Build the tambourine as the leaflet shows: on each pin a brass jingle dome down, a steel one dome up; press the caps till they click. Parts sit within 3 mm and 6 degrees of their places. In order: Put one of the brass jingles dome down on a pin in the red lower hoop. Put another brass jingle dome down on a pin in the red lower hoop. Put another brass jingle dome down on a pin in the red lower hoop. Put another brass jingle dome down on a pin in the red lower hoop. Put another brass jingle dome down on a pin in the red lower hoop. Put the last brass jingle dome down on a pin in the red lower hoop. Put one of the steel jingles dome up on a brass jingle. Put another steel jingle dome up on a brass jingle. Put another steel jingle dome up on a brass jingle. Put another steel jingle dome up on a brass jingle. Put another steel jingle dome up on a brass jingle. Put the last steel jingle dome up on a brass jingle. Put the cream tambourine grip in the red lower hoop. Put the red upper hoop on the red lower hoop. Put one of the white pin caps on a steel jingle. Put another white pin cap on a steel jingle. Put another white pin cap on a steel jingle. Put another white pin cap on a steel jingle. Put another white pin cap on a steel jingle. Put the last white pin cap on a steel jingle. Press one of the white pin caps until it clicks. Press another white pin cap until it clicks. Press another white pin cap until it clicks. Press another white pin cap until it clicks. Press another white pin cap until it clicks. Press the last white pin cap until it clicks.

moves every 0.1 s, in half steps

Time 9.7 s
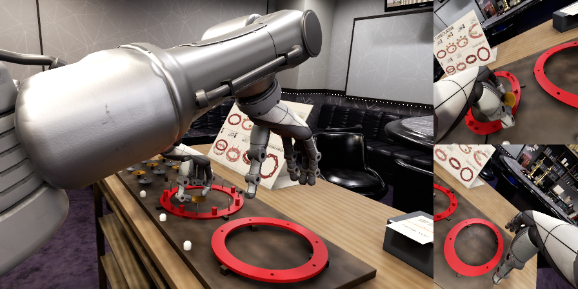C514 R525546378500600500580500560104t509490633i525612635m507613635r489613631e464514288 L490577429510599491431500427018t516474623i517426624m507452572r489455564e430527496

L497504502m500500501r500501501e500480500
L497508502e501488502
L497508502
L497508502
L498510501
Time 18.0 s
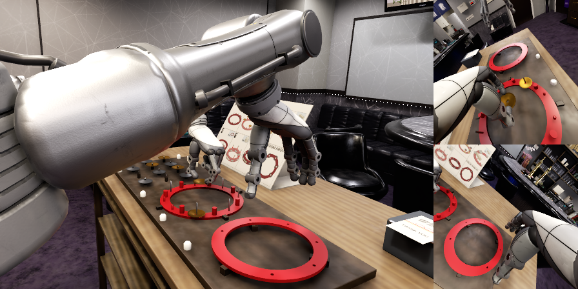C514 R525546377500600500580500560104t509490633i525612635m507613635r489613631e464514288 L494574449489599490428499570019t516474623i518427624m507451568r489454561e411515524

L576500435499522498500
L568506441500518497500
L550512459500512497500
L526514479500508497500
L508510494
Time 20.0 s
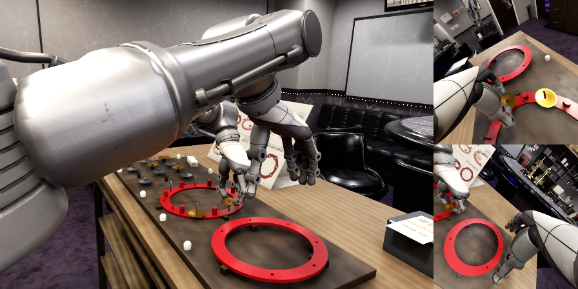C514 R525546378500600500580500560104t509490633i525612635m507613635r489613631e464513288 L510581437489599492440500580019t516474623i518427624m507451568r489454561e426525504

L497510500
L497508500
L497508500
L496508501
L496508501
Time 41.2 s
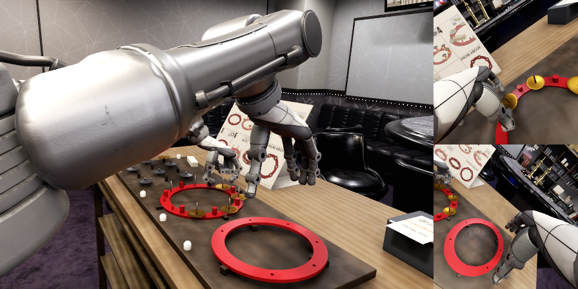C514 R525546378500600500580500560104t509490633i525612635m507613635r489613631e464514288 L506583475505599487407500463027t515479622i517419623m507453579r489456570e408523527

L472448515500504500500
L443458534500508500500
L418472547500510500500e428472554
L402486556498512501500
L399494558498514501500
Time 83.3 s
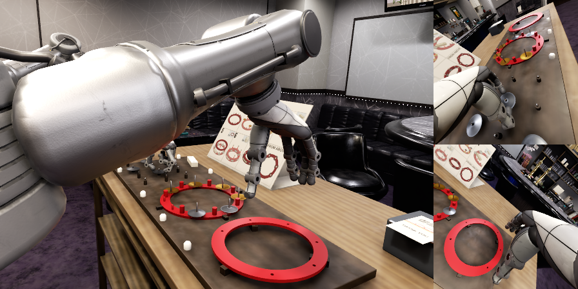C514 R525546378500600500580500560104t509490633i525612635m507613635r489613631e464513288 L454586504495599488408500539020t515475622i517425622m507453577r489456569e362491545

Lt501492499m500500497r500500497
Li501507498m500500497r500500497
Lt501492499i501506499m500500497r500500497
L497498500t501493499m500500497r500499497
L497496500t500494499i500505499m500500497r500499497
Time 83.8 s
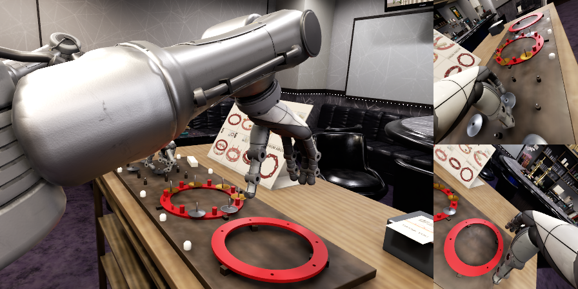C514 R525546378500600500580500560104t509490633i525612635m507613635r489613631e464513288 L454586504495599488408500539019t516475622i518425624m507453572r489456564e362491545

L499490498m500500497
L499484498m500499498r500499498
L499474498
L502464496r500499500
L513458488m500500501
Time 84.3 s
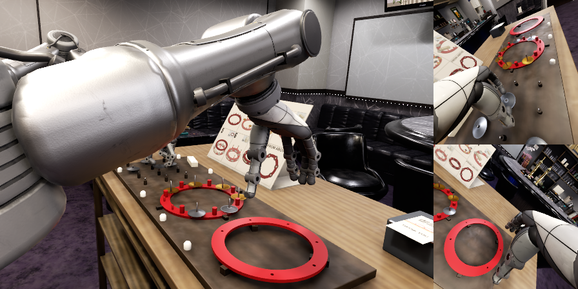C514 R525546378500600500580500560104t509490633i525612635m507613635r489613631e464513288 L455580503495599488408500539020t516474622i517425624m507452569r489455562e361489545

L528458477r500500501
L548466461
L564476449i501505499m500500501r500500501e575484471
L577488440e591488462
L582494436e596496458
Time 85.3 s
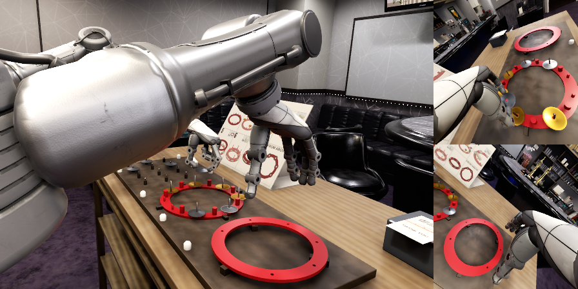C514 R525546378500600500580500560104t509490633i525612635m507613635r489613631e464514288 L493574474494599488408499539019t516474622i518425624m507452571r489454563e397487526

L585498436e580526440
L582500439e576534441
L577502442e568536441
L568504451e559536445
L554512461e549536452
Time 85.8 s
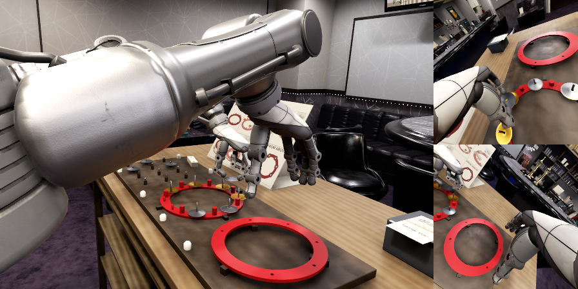C514 R525546377500600500580500560104t509490633i525612635m507613635r489613631e464513288 L513575459493599488408499539019t516474622i518425624m507452571r489454563e416494511

L534516475
L518518487
L505512496
L498504501499498498500
hold
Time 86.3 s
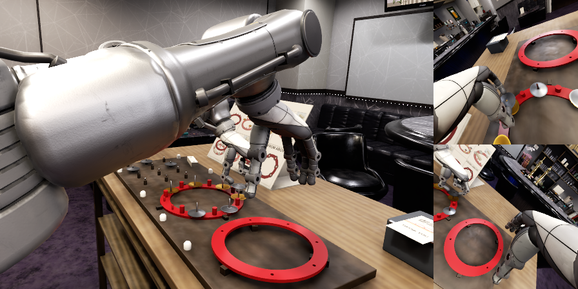C514 R525546378500600500580500560104t509490633i525612635m507613635r489613631e464513288 L517578456494599487408499538019t516474622i518425624m507452571r489454563e420498507

hold
hold
hold
hold
L497498502
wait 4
L496498501
L496502501
L496506501
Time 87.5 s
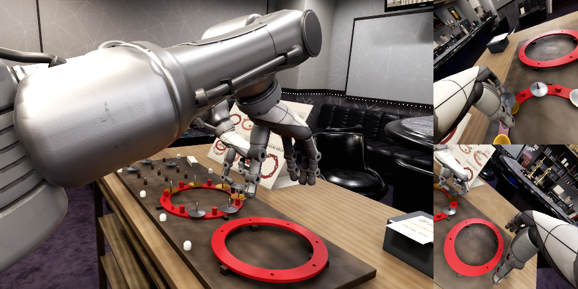C514 R525546378500600500580500560104t509490633i525612635m507613635r489613631e464513288 L517578457494599487408500538019t516474622i518425624m507452571r489454563e420498507

L496508501
L497508500
L497510500
L496510501
L497510502
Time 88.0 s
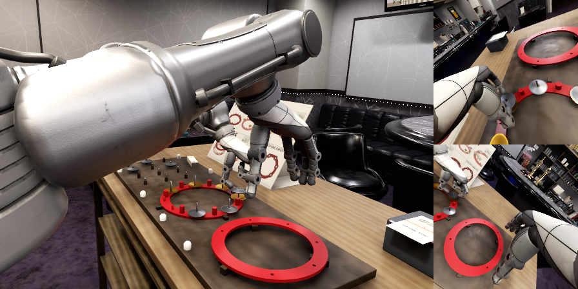C514 R525546378500600500580500560104t509490633i525612635m507613635r489613631e464513288 L517581457494599487408500538019t516474622i518425624m507452571r489454563e421500507

L497508502
L497510500
L497510500
L497510500
L496508501
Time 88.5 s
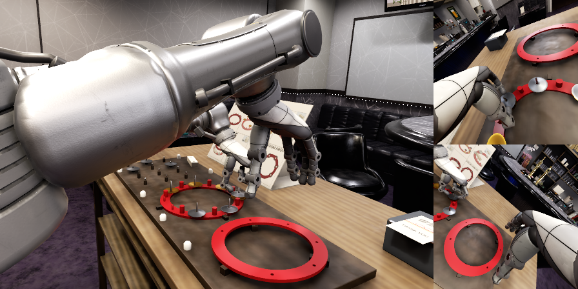C514 R525546378500600500580500560104t509490633i525612635m507613635r489613631e464513288 L517584457494599487408500538019t516474622i518425624m507452571r489454563e421502507

L496506501
hold
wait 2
Lt500496499i500504498m500500501r500501501
Lt500499500i500500499m500501504r500501504
Lt499503500i499496500m500500507r500502507
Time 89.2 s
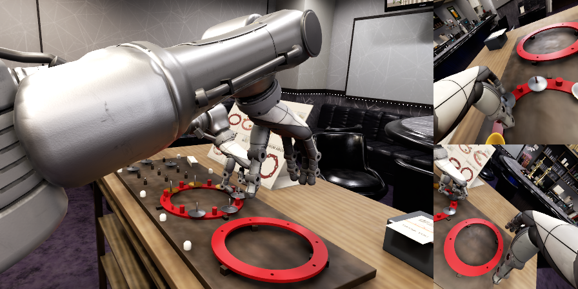C514 R525546378500600500580500560104t509490633i525612635m507613635r489613631e464513288 L517585457494599487408500538019t516474622i517425624m507452572r489455564e421502507

L497496500t499505500i499495500m500500507r500501507
L497482500i499494500m500500505
L494466502i500497500r500500502
L484454509e487474507
L468452518
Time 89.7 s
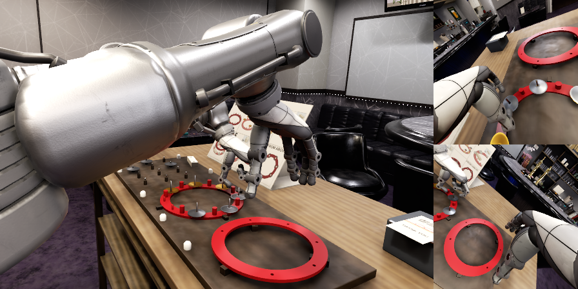C514 R525546378500600500580500560104t509490633i525612635m507613635r489613631e464513288 L516580457495599487408500538027t515479622i517419624m507453580r489456571e420498508

L445460533
L422474546
L408486554e435462557
L403494557e431466555
L403498557e428474554
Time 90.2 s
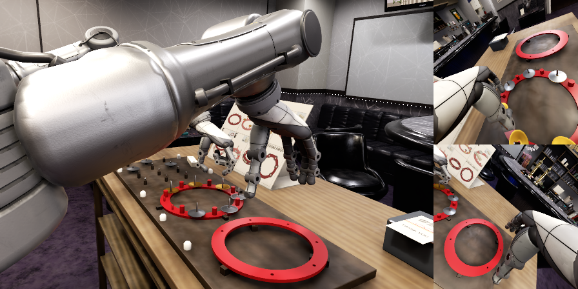C514 R525546378500600500580500560104t509490633i525612635m507613635r489613631e464513288 L498573469495599487408501538027t515479622i517419624m507453580r489456571e404486520

L403500557e425484554
L400502557e421490554
L400502557e417494552
L403500557e415496549
L403500557e413498543
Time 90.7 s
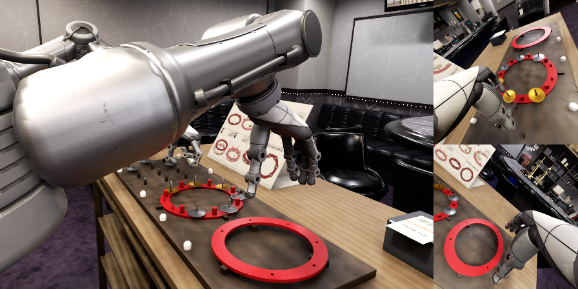C514 R525546378500600500580500560104t509490633i525612635m507613635r489613631e464514288 L473573484496599487407501538027t515479622i517419624m507453580r489456571e382482534

L402502556e409500538
L402502556e407504535
L403502557e403506530
L403502557e400508525
L402504556e399514521
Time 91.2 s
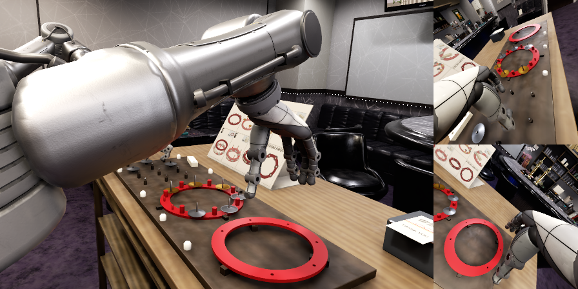C514 R525546378500600500580500560104t509490633i525612635m507613635r489613631e464514288 L449573498496599487407501538027t515479622i517419624m507453580r489456571e355483543

L406510555e403518516
L421526547
L437542536
L461548521
L481548508
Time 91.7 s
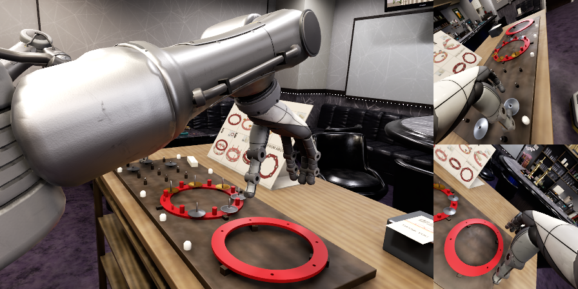C514 R525546378500600500580500560104t509490633i525612635m507613635r489613631e464514288 L432579509495599487407501538027t515479622i517419624m507453580r489456571e336489547

L494536502e511520509
L497520500e506520508
L497508500
hold
hold
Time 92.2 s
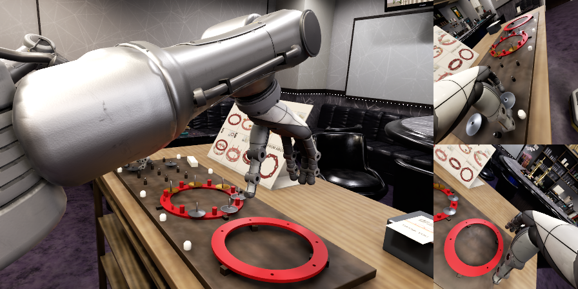C514 R525546378500600500580500560104t509490633i525612635m507613635r489613631e464514288 L431586509495599487408500538027t515479622i517419624m507453580r489456571e337493548

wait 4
L499500498
hold
hold
hold
L500498500t501496500i500504500
Lt501492500i500507500
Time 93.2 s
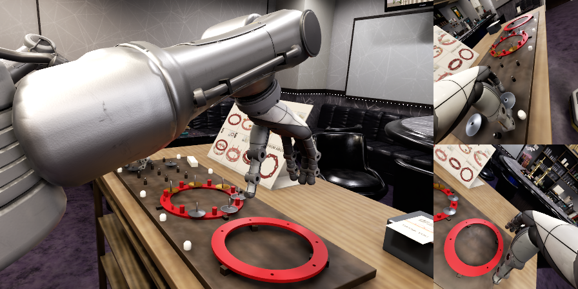C514 R525546378500600500580500560104t509490633i525612635m507613635r489613631e464514288 L431586509495599487408500538024t515478622i517421624m507453580r489456571e337493548

Lt502489500i501510500
Lt500500499i500501500
Lt500498499i501503499r500500499
Lt500496498i501504497m500500497r500500497
Lt500495499
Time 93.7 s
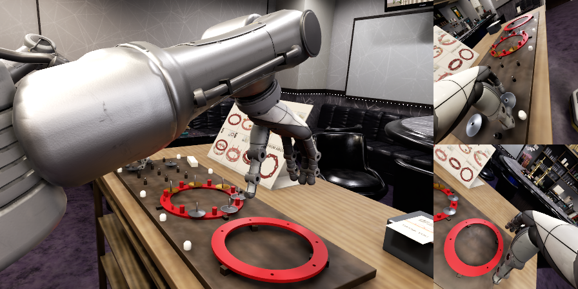C514 R525546378500600500580500560104t509490633i525612635m507613635r489613631e464514288 L431586509495599487408500538021t515476622i517424623m507453578r489456569e338493548

Lt500494499i500505498m500500496r500500497
Lt500494499m500500497r500500497
Lt500494499i500504500m500500497r500500497
L499498498t501493499i501505499m500500497r500500497
Lt500494499m500500497r500499497
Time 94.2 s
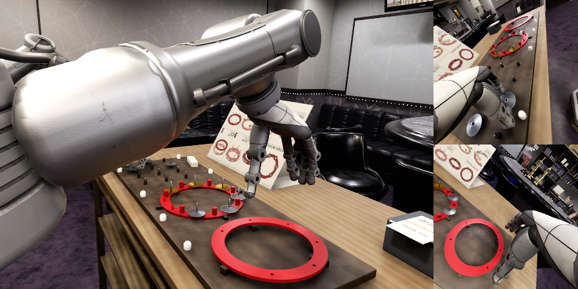C514 R525546378500600500580500560104t509490633i525612635m507613635r489613631e464514288 L431586509495599487408500538019t516475622i517426623m507453573r489456565e337493548

L499494498i501505499m500500497r500499497
L499488498i500504499m500500497
L499482498t500495499m500499498r500499498
L500472497t500495499
L505462496500496500500t500495499r500499500
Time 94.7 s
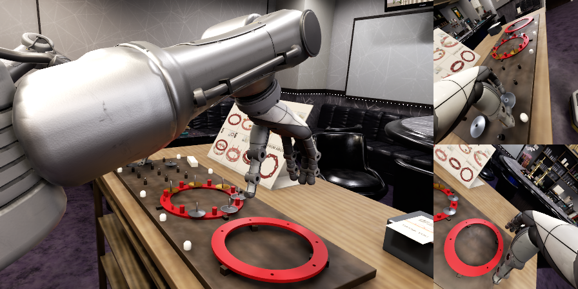C514 R525546378500600500580500560104t509490633i525612635m507613635r489613631e464514288 L432581509495599487407500538020t516474622i517425623m507452570r489455562e336492547

L520456490500492500500t500495499
L538458480500488500500m500500501
L562468470500486500500
L579482463500482500500r500500501
L592492456502476499500
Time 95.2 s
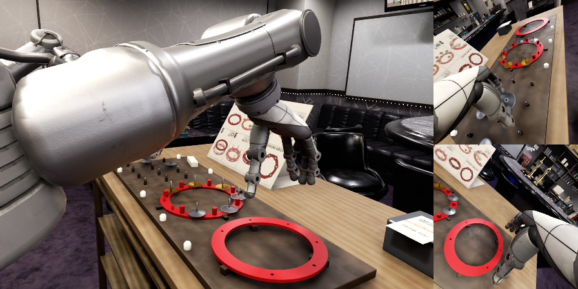C514 R525546378500600500580500560104t509490633i525612635m507613635r489613631e464514288 L446574502495599487403499525020t516474622i517425623m507452571r489454563e346488546

L597496453500472497500t500496499
L599498453500472497500e605518488
L598498454500472497500e608520482
L599498453500470497500e606520476
L599498453499470496500
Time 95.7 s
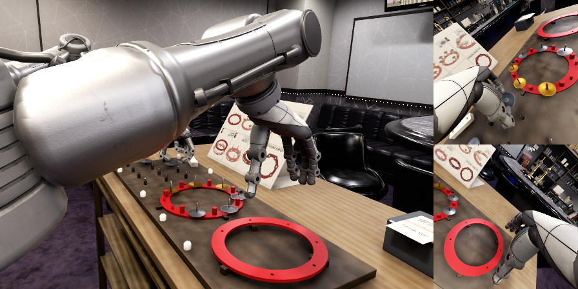C514 R525546378500600500580500560104t509490633i525612635m507613635r489613631e464513288 L473574490499599486400499500019t516474622i517425623m507452571r489454563e373492542

L599500453500470497500
L598500454500472497500
L598498454500474497500e601518445
L593500458500476497500e593514441
L579504463500482497500e580516443
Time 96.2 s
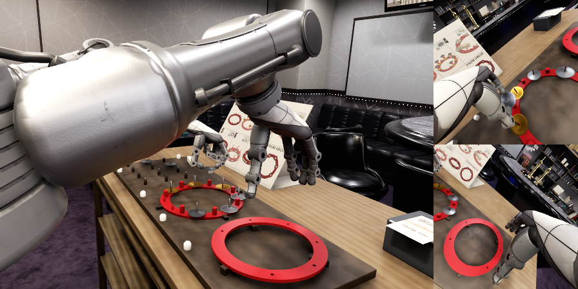C514 R526546377500600500580500560104t509490633i525612635m507613635r489613631e464513288 L498574478502599486403499477019t516474622i517425623m507452571r489454563e399495529

L565512470500486497500e564520452
L542516482500490497500
L523518491
L506512498
L500504500502498499500
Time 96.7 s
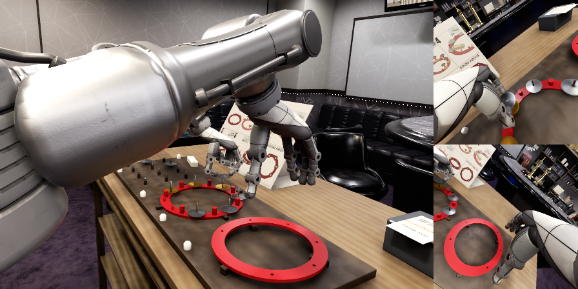C514 R525546378500600500580500560104t509490633i525612635m507613635r489613631e464513288 L507578475504599487404500472019t516474622i517425623m507452571r489454563e408499522

hold
hold
hold
hold
L497500502
L495498504
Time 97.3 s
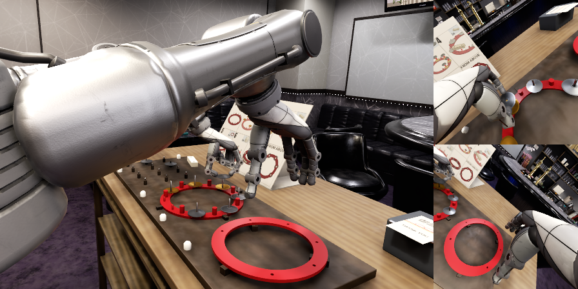C514 R525546378500600500580500560104t509490633i525612635m507613635r489613631e464513288 L507578475504599487404500471019t516474622i517425623m507452571r489454563e409499522

hold
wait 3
L497500500
L497502500
L498506501
L497508502
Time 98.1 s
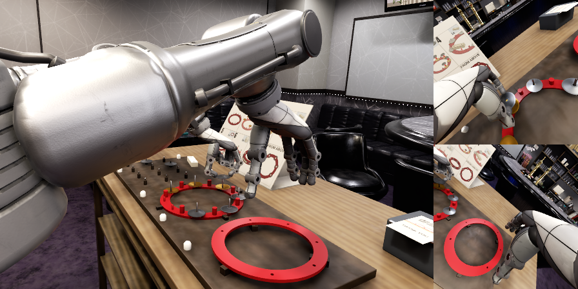C514 R525546378500600500580500560104t509490633i525612635m507613635r489613631e464513288 L506578475504599487404500471019t516474622i517425623m507452571r489454563e409500522

L496508501
L497508500
L497508500
L498508501
L497508502
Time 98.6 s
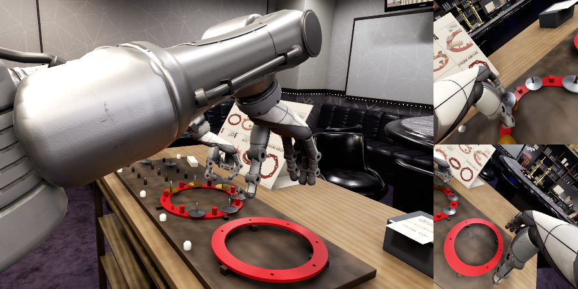C514 R525546378500600500580500560104t509490633i525612635m507613635r489613631e464513288 L506581475504599487404500471019t516474622i517425623m507452571r489454563e409502522

L497508502
L497508500
L497508500
L497508500
L498508501
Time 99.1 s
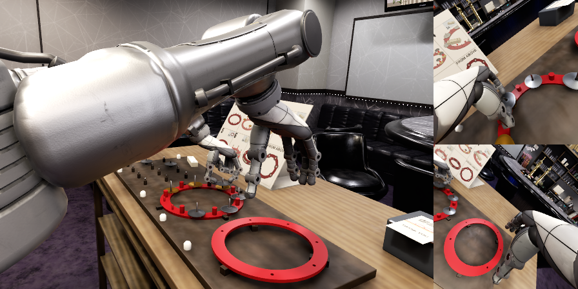C514 R525546378500600500580500560104t509490633i525612635m507613635r489613631e464513288 L506583475504599487404500471019t516474622i517425623m507452571r489454563e409504523

L498508501
L497506502
L496502501
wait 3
Li500503499m500501501r500501501
Lt499500500i500499500m500501505r500502504
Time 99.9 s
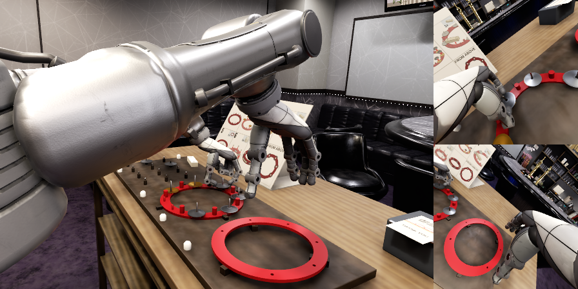C514 R525546378500600500580500560104t509490633i525612635m507613635r489613631e464513288 L506585475504599487404500471019t516474622i517425623m507452571r489454563e410505523

Lt499503500i499496500m500501508r500502507
L498496501t499505500i499494500m500500508
L498482501r500500504
L497464502r500500502
L487452512500496500500e487466502
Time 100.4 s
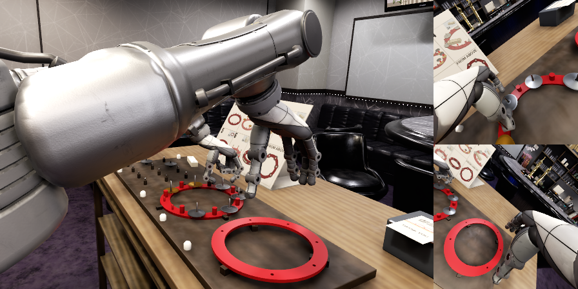C514 R525546378500600500580500560104t509490633i525612635m507613635r489613631e464513288 L506583475504599487404500471026t515479622i517420623m507453580r489456570e409503523

L475448523500492500500e475462510
L455460547500486500500e457468529
L437474567500482500500e442478542
L425488581500478500500e432488549
L423496585500474500500e431494547
